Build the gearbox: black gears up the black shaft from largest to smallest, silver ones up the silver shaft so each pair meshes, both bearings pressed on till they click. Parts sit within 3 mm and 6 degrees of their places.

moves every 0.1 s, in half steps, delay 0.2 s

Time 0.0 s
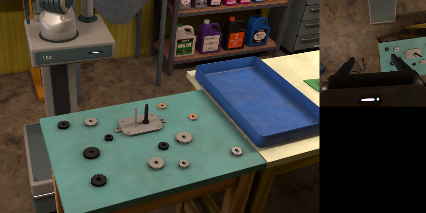C535 R392630534500600500594500534110e402554619

hold
B505500500
B517500500
B534500500
B547500500
B553500500
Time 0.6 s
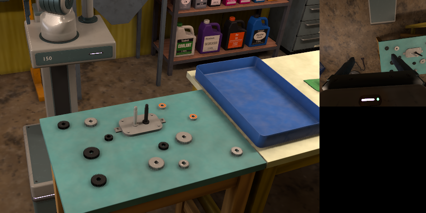C535 R392630532500600500594500534110e403554617

B551500500
B544500500
B531500500
B514500500
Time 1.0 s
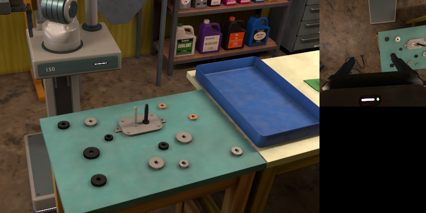C535 R401630509500600500594500534110e410554597

hold
hold
R516516496500490500460 B501500500
R536536489500480500460
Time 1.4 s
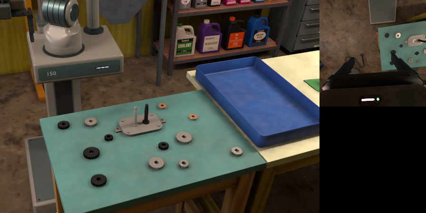C535 R402630504500600500594500534110e413554589

R550552485500470500472
R556556487500464500500
R556558487500462500500
R556558485500462500500
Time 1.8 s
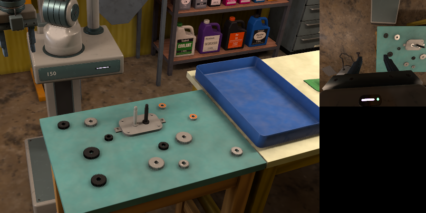C535 R409637501500600500589500546064e413554586

R552556487500462500500
R550554489500460500500
R546554489500460498500
R546554487500460498500
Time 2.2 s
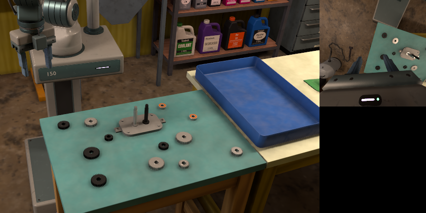C535 R422651498499600500570500572064e413556579

R544554489498462500500
R544554489498462500500
R544554489500462500500
R542554489500460500500
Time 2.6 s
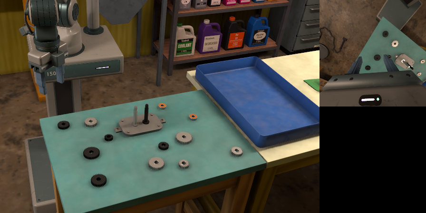C535 R432663496500600500546500589064e414559570

R542556489500460500500
R540556491500462498500
R540558489500462498500
R540560489498462500500
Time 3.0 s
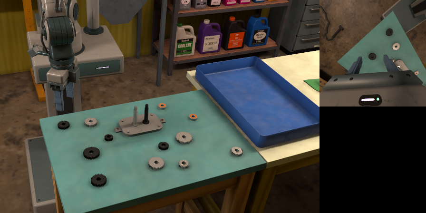C535 R440673494499600500521500598064e415564561

R542564489498462500500
R542566491500460500500
R538572491500460500500
R536574491500464500500
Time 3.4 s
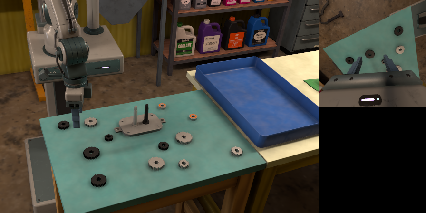C535 R450688491500600500489500599064e417571550

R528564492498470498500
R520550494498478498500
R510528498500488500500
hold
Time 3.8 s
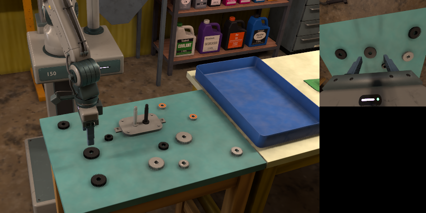C535 R457703489500600500464500593064e421580539

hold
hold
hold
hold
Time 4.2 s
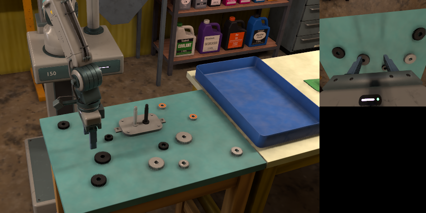C535 R458705489500600500461500592064e422583537

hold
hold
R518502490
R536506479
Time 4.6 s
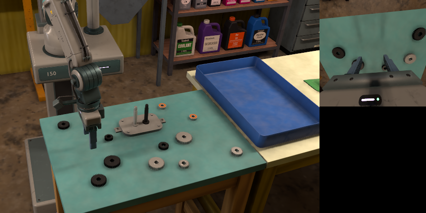C535 R458705489500600500461500592064e422583537

R557512467
R565514461
R559518467
R540520479
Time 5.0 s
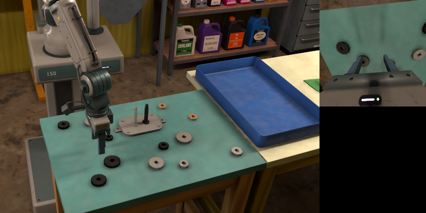C535 R466707484500600500461500592064e426587534

R518512488
hold
R500500500
hold
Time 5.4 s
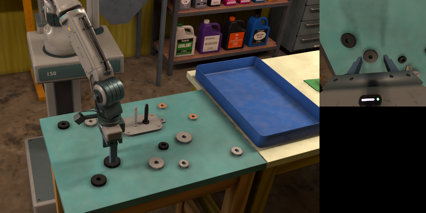C535 R474710479500600500461499592064e432593530

R502502500
R508514496498500500500
R512528492
R510536494
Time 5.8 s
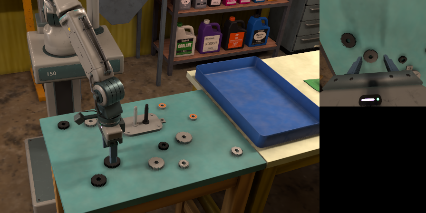C535 R474710479500600500461500592064e432594530

R504532496
R502520498
hold
R500500500
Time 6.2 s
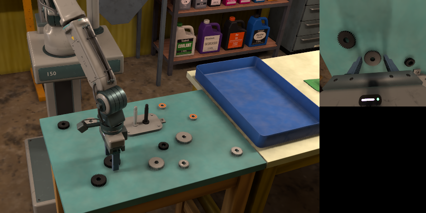C535 R476717478500600500461500592064e434598527

R498498502500500500460
R500498502500500500460
R500500500500500500460
R500500500500500500490
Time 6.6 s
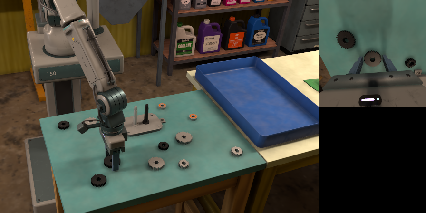C535 R476717478500600499461500592048e435599527

R500500500500500500490
R500500500500500500490
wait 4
R500476502
R502452506
R510428522
R519418540
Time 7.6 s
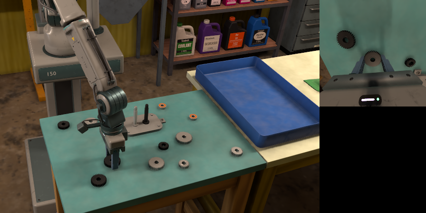C535 R476716478500600499461500592048e434598528

R533422563500498500500
R541436581
R544454591
R546466595
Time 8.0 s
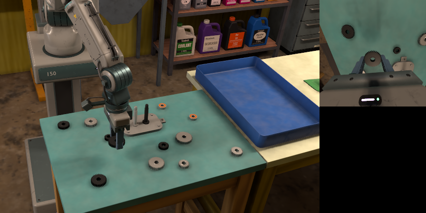C535 R480700486500600499461501592048e434586536

R550478599502498500500
R550488601
R548498597
R544502591
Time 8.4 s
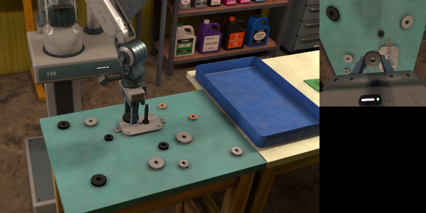C535 R489693504500600499460501592048e438576548

R535504573
R525506552500498500500e514498512
R514504526e506500502
R504502508
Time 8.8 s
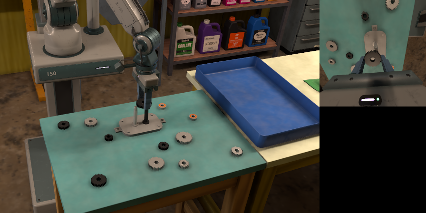C535 R500692526500600499460501592048e445572556

hold
hold
R500502498
R500508498
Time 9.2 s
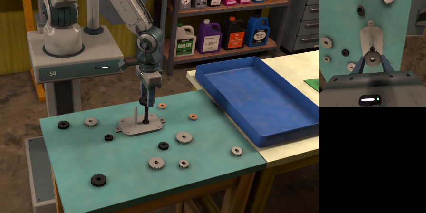C535 R501693529500600499459501591048e446572556

R500514498
R500518500
R500518500
R498520500
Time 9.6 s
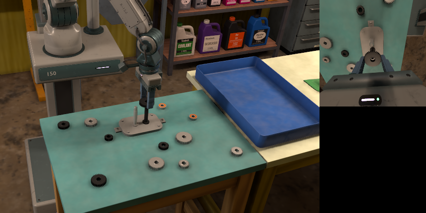C535 R501695529500600499459500591048e446573555

R498526500
R500536500
R498554500
R498560500
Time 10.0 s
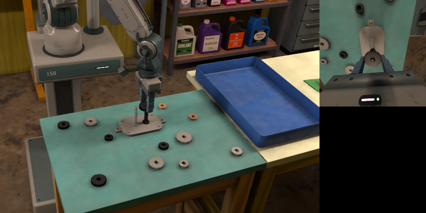C535 R501699529500600499459501591048e448575553

R498552500
R498538500
R498518500
hold
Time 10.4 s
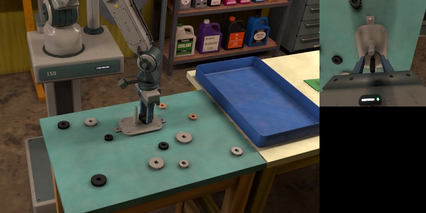C535 R501710529500600499459501591048e454582549

hold
R498502502500500500515
hold
hold
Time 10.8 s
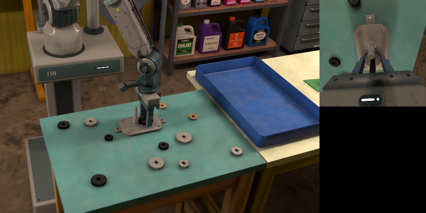C535 R501714528500600499459501591048e455583548

hold
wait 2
R500478500
R500452500
R500424500
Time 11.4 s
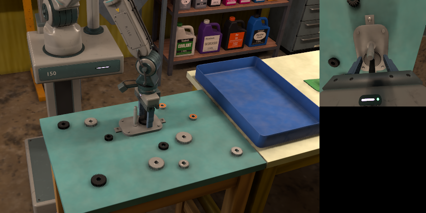C535 R501714529500600499459501591063e455583548

R498410494
R488414474
R475432448500500500496
R463464423
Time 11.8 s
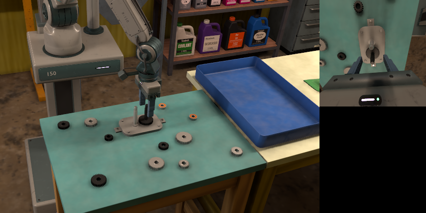C535 R501699528500600499459501591063e448575553

R458492407
R456512403
R456520403
R454526403
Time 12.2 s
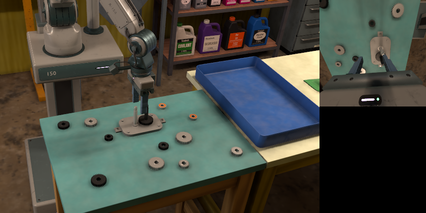C535 R494690514500600499459501591059e440574551

R454528403
R456532405
R458534407
R458536407
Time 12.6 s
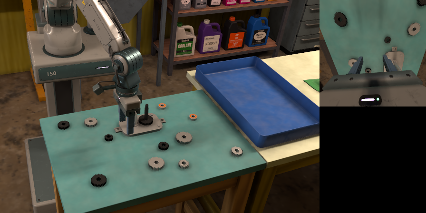C535 R484695493500600500459500591059e435582540

R456536409
R457536411
R461536417
R469530435
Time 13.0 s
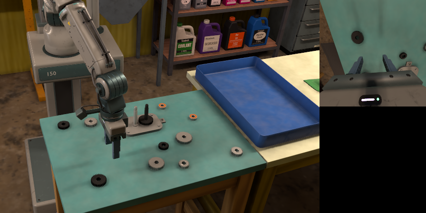C535 R475703473500600500459500591059e431594529

R479522454
R488510476
hold
hold
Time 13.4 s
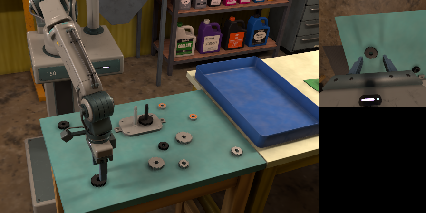C535 R468709458500600500459500591059e428605522

hold
R502516500
R502530500
R500536500502502500500
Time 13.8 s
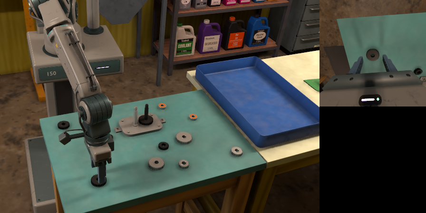C535 R468710458500600499459501591059e428606522

R500530502
R500518502
hold
hold
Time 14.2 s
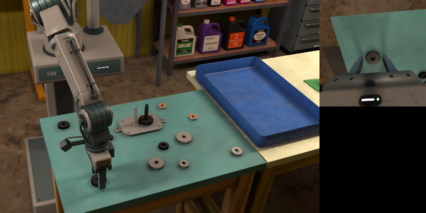C535 R468716458500600500460500591059e429610520

R500500500500500500460
R500500500500500500460
R500500500500500500460
R500498500500500500490
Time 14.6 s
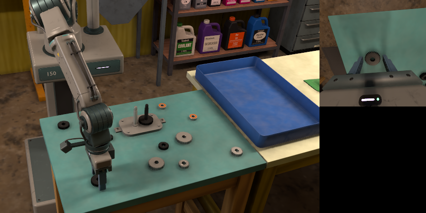C535 R468717458500600500460500591059e429611520

R500498500500500500490
R500500500500500500490
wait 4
R498476500
R500450500
R502420504
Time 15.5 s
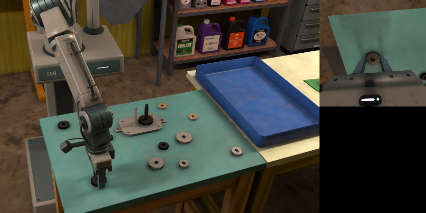C535 R468717458500600500460500591042e429611520

R504404510
R510396524
R519402540
R531418561
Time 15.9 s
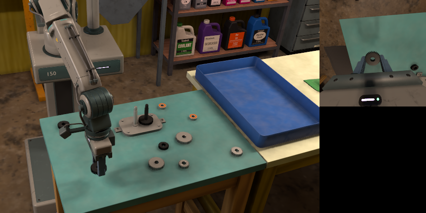C535 R468705458500600500460500592042e428602524

R537434577500502500500
R543454589
R544474597
R546492599
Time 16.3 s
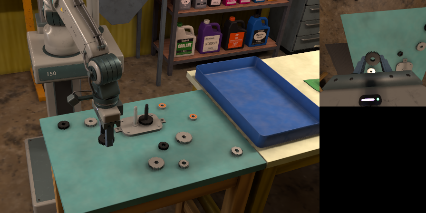C535 R474684471500600499460500592042e428586535

R546502601
R546510599
R546518599502502500500
R546524597
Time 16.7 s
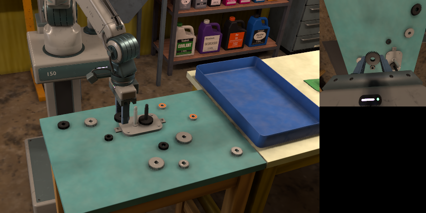C535 R484682492500600499461501592042e432576545

R546528597
R544532593
R541534587
R531528569
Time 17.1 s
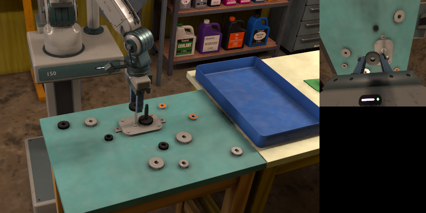C535 R494687513500600500462500592042e439572552

R521520548500502500500
R510510524
R504502508
hold
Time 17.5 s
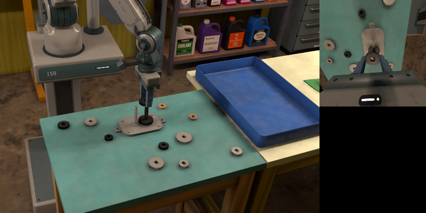C535 R501693528500600500462500592042e445572556

hold
R500504500
R500510500
R500514500
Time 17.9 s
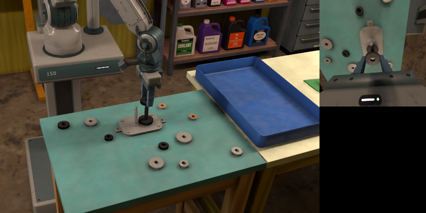C535 R501693529500600500462500593042e446572556

R500516500
R500518498
R500520498
R500522500
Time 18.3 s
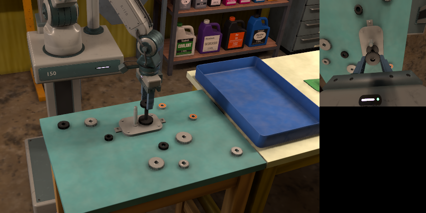C535 R502696529500600500462500593042e447574555

R500528502
R500540500
R500548500e516528476
R500544500
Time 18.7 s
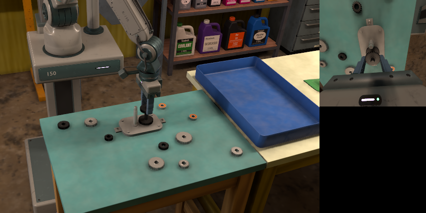C535 R502702529500600500462500593042e450576553

R500532500
R500516500
hold
hold
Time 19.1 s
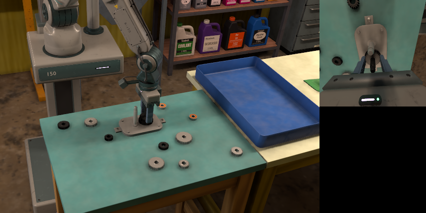C535 R502711529500600500462500593042e453581549

R500502500500500500515
hold
hold
hold
hold
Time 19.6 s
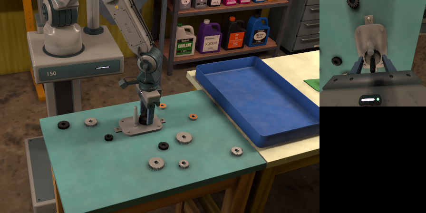C535 R502711529500600500462500593057e453582548

hold
R500476500
R498452500
R494424500
R486412498500500500496
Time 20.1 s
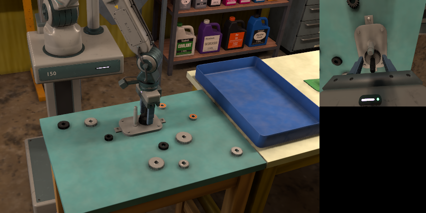C535 R502709529500600500462500593057e453581549

R454430493
R416462491
R396492488
R392512488
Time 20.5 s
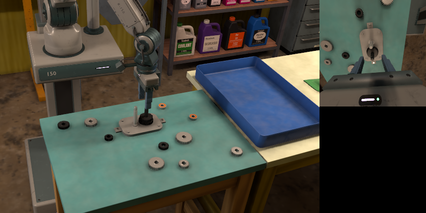C535 R497693528500600499462500593053e443571556

R394524488
R394526488
R394530488
R396532488
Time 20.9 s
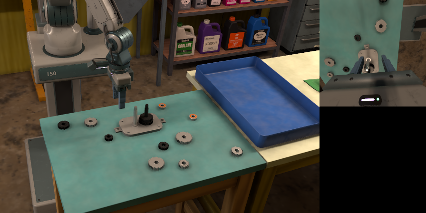C535 R475694526500600500462500593053e431567558

R398536488
R398538488
R400538488
R408536488
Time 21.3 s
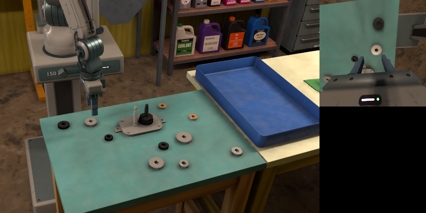C535 R452701523500600500462500593053e421567556

R426528493
R448520495
R474510498
R492504498
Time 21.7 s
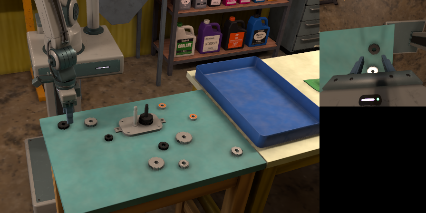C535 R435708521500600500462500593053e412570551

hold
hold
R502516502
R502530502
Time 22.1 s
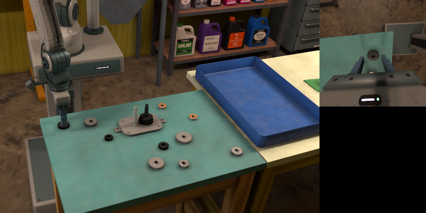C535 R430710521500600500462500593053e411571550

R502536500
R500530500
R500516500
hold
